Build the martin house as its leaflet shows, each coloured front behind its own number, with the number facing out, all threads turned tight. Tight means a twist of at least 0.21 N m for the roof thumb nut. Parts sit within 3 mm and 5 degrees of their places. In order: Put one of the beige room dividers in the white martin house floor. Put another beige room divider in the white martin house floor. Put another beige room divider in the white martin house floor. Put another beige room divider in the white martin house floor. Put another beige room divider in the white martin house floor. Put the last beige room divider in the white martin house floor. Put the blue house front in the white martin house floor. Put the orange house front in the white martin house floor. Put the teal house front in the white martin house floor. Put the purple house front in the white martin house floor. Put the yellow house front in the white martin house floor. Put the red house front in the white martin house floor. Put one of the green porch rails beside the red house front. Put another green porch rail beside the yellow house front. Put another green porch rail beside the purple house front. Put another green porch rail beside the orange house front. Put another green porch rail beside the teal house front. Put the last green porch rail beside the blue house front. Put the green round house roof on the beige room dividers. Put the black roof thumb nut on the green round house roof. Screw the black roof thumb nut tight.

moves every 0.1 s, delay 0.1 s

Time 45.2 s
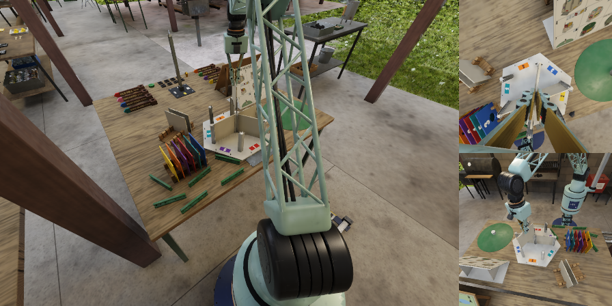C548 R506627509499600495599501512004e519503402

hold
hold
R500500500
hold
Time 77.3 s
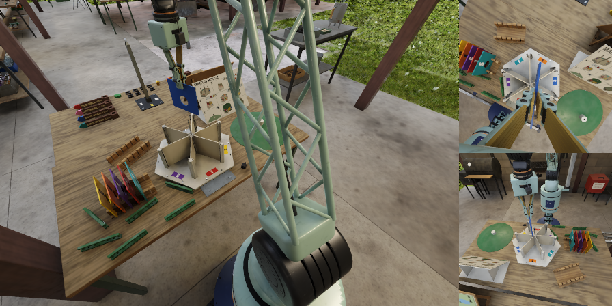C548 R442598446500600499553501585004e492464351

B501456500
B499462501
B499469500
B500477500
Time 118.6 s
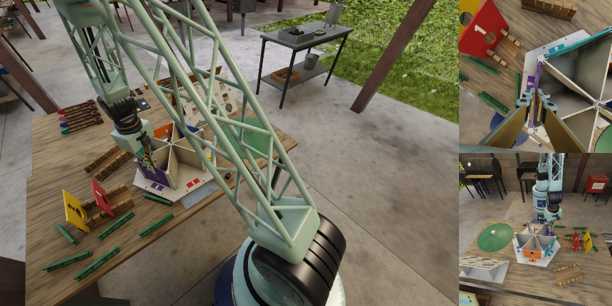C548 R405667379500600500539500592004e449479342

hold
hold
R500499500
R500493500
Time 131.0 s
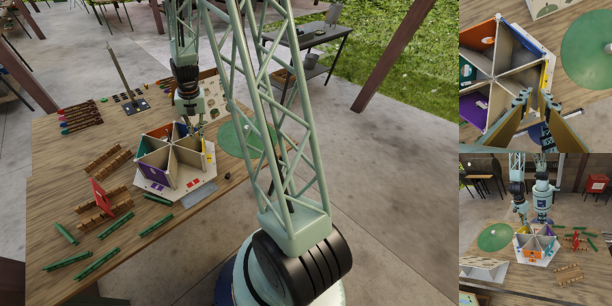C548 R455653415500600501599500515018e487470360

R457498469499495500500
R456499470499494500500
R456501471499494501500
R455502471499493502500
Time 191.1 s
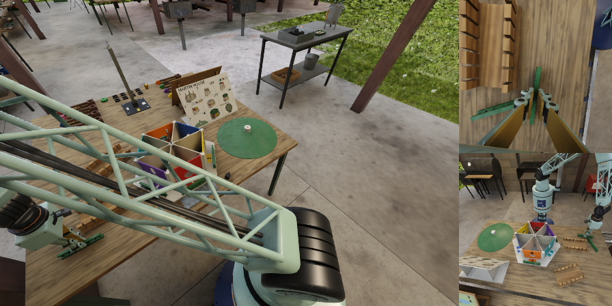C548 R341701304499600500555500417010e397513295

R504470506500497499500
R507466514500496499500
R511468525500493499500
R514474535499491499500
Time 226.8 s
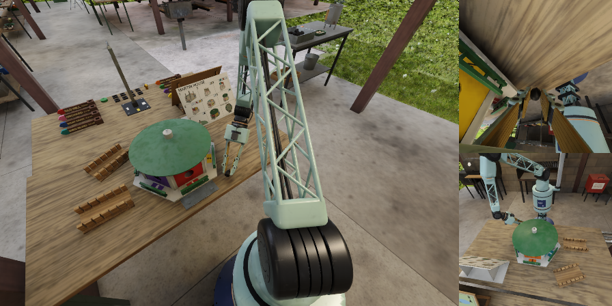C548 R497696397477574437594500466028e520521414

R490452502508499497500
R486453502509499496500
R484455503510500496500
R480458503511500496500
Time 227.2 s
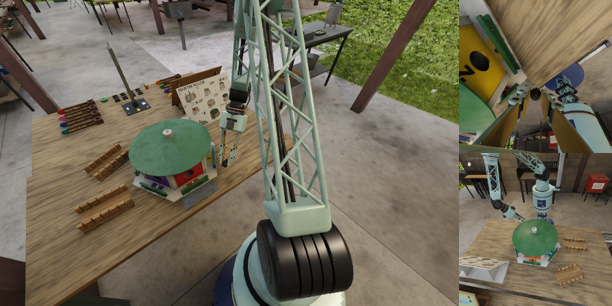C548 R493675398482583448594500467029e515496397

R477460504512500495500
R473462505515500494500
R469464506518500494500
R467467506520500494500
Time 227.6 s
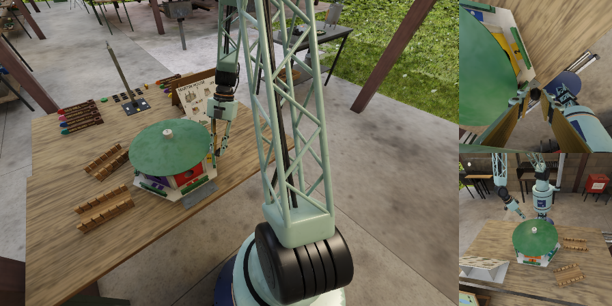C548 R483657400489593466594499466028e507475373

R467471507520500493500
R468476506519500494500
R471481506517500495500
R475485506515500495500
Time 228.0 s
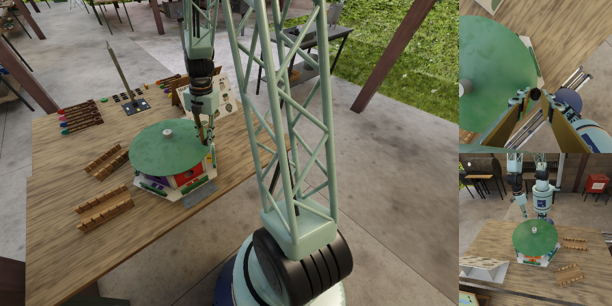C548 R467643403500600498594499466028e495459345

R477487505514500496500
R477489504513500496500
R478489504513500496500
R478491505513500496500
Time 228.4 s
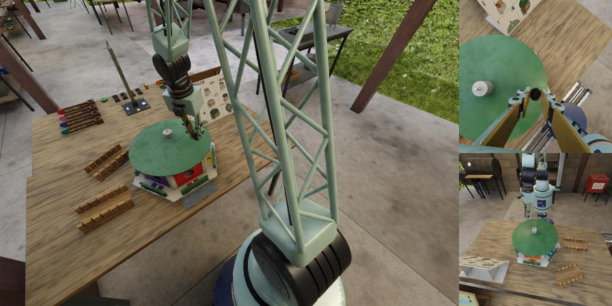C548 R458638405506598517594500466029e489457337

R478491505513500496500
R477491505513500496500
R474491506514500495500
R471491507516500494500
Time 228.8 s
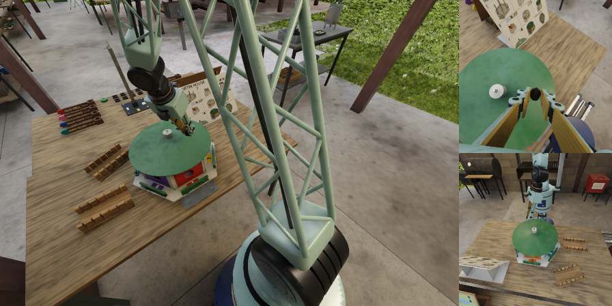C548 R448634407512593535594500466029e481457330

R467491508517500494500
R461492509518500494500
R459496510518500495500
R463502509514500496500
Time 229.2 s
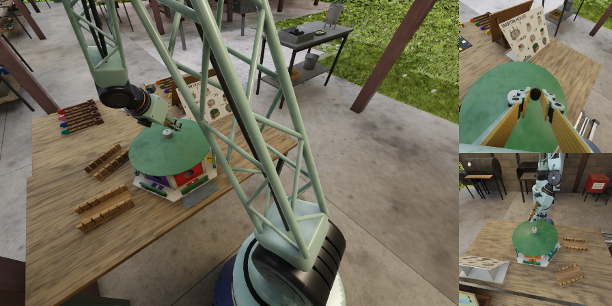C548 R433630410520581555594499466029e465462325

R473506506510499497500
R484507504
R492506502
R498504501
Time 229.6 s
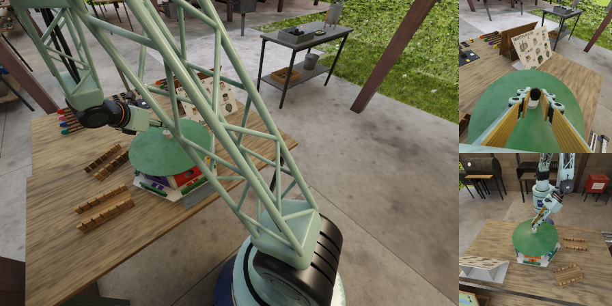C548 R421632413524570567594500466029e450470325

hold
hold
hold
hold
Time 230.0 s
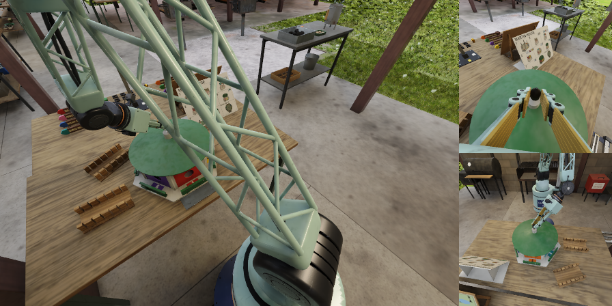C548 R420633413523571567594500467029e449471326

R500501500
R499503500501500499500
R499505500502500499500
R499505500
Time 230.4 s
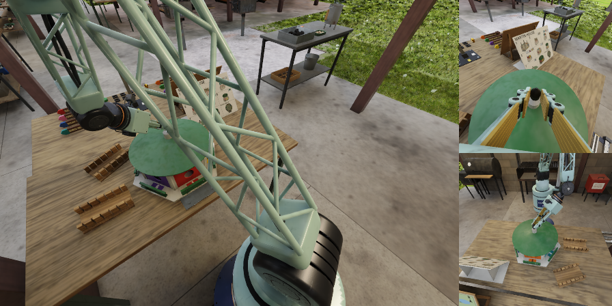C548 R420634413524570567594500467029e449471326

R500504500
R500505499
R500506500500500500500
R500506500
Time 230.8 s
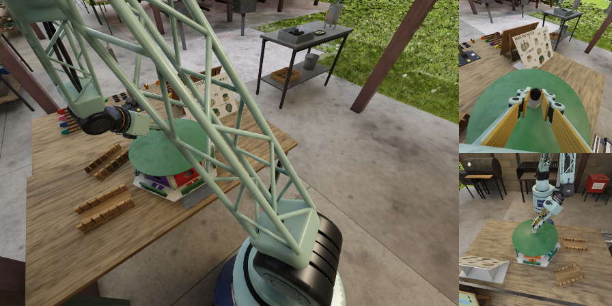C548 R420636413524569568594500466029e446473326

R500505500
R500504500
hold
R500500500
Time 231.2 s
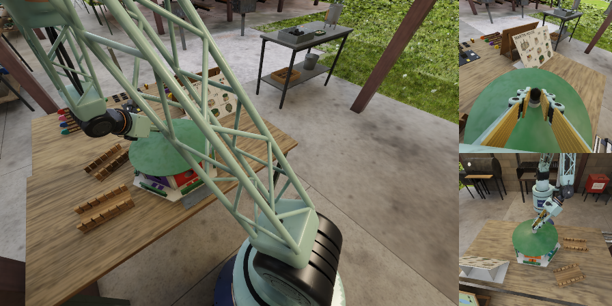C548 R420638413524569568594500466028e445475327

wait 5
R500500499500500500517
hold
hold
hold
hold
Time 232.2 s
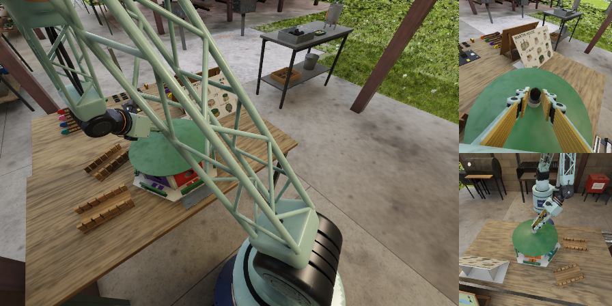C548 R420638413524569568594500466046e445474327

hold
R500500501499500500500
R501500501496500501500
R501500501491500503500
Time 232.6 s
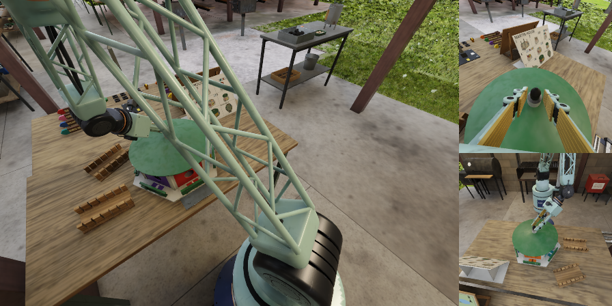C548 R420638413524570567594500466046e445474327

R502499502487500505500
R501499502484498506500
R501499502484491505500
R502499502486483504500
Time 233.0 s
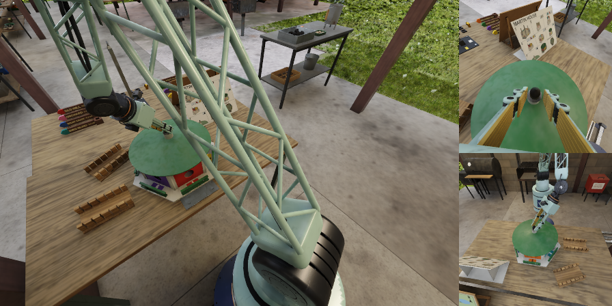C548 R420638414518583553595499469046e454469330

R502499502489477503500
R503499501491474502500
R502500501493476501500
R502500501494480501500
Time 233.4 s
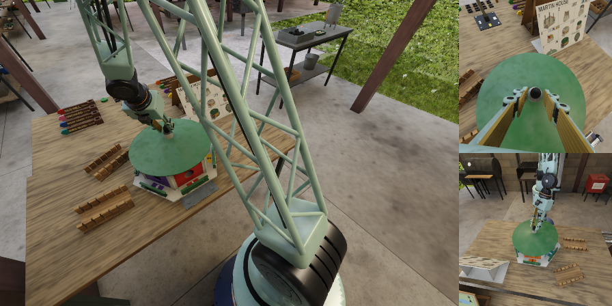C548 R421638414500590543600499503046e468464333

R501500501495483500500
R502500501496486500500
R501501500496488500500
R501501501497488499500
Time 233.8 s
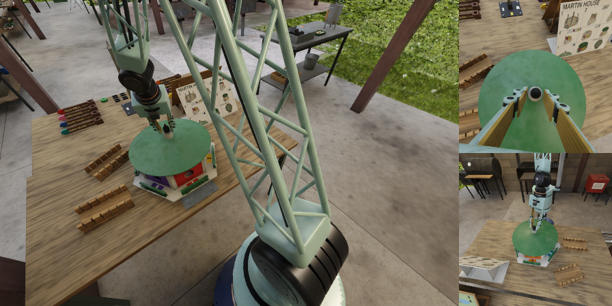C548 R422638415490593535596500527046e475462335

R500500501497488499500
R500501500497488499500
R501501500497488499500
R501500500497488499500
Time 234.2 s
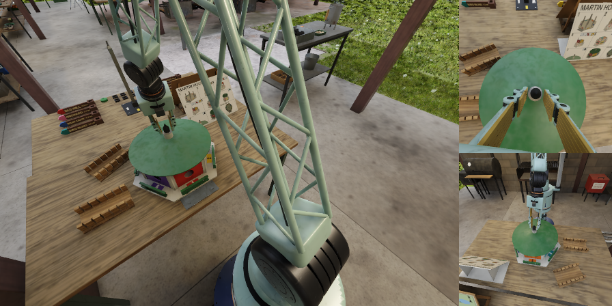C548 R422638415486595529590499544046e477462338

R501500501497488499500
R500500501497486499500
R499501501497484498500
R500501501497483497500
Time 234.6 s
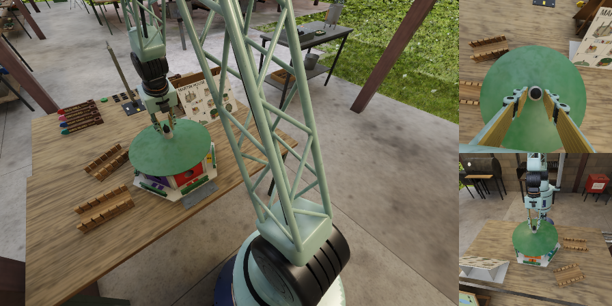C548 R422638415483596522579500561046e480462340

R500500501497480497500
R500500501496476496500
R500500502496472495500
R499501502496468493500
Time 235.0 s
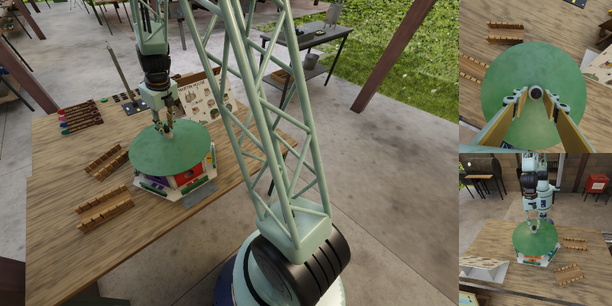C548 R422638416483598512555499584046e480464345

R499501501497464492500
R498501502498463491500
R499501501499463491500
R499501500500463493500
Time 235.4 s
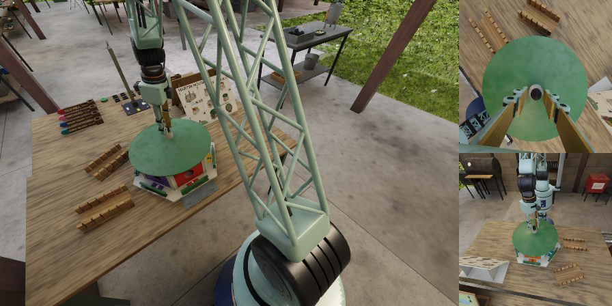C548 R421638417493600500503500600046e477468350

R499501501501462495500
R499500500502462497500
R499501500501462498500
R500500500501462499500
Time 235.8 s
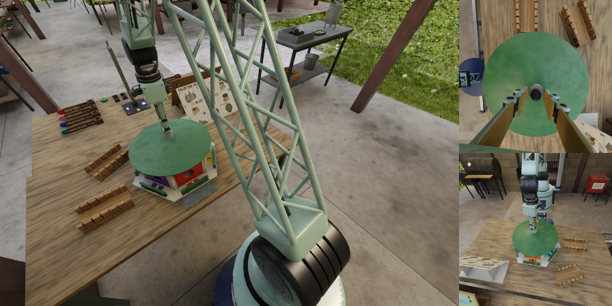C548 R421638417500600500447500585046e473470351

R500500500500462500500
R500500499500462500500
R500500500500461500500
R500500500500461500500
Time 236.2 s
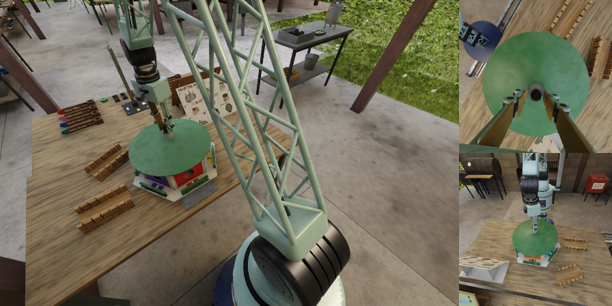C548 R421638417500600500408500540046e472471350

R500500501500461501500
R500500500500461501500
R501500500500462500500
R500500500500472500500
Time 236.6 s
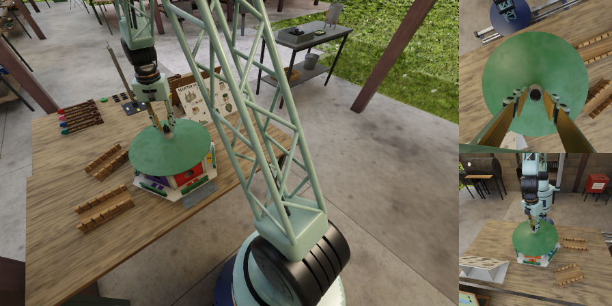C548 R421638417500600500402500481046e472470351

R500500500500488500500
R500500500500498500500
hold
hold
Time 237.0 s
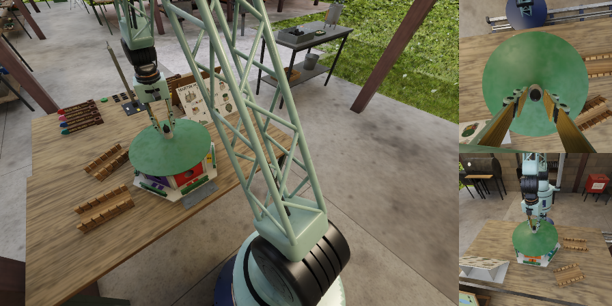C548 R421638417500600500407500463046e473470351

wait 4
R500500501500500500460
R499500502500502500460
R499500501500517500460
R500500500500532500463
